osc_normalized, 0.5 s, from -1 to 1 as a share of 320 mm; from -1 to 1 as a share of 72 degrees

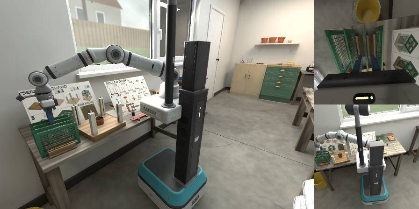R 239 713 864, 0 0 -100, 100 7 0, 24. Base. Camera -638 767 1209, 69 -64 -35, -68 -73 0

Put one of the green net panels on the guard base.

[0.000, 0.000, -0.077, -0.001, 0.000, -0.005, 1.00, 0.000, 0.000, 0.000]
